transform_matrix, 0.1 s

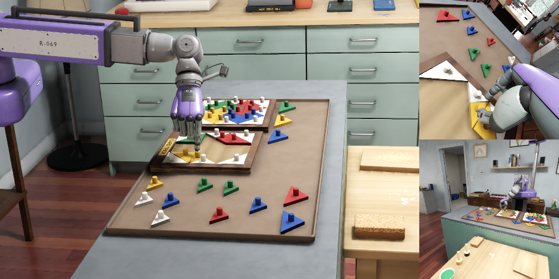R 590 -210 63, 0 0 -100, -7 -100 0, 3, tips 15 32 122, 16 66 123, 7 34 78, -8 29 70, -18 31 62. Base. Camera 630 -1771 688, -1 93 -37, 100 -2 -6
matrix: 0.998 -0.068 -0.002 0.590 -0.068 -0.998 0.002 -0.210 -0.002 -0.002 -1.000 0.063; gripper: 0.003; thumb: 0.015 0.032 0.122; index: 0.016 0.066 0.123; middle: 0.007 0.034 0.078; ring: -0.008 0.029 0.070; little: -0.018 0.031 0.062
base: 0.000 0.000 0.000

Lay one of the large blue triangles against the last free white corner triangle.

matrix: 1.000 0.019 -0.003 0.604 0.019 -1.000 0.001 -0.237 -0.003 -0.002 -1.000 0.071; gripper: 0.007; thumb: 0.016 0.030 0.122; index: 0.015 0.068 0.123; middle: 0.007 0.036 0.085; ring: -0.008 0.030 0.073; little: -0.017 0.031 0.068
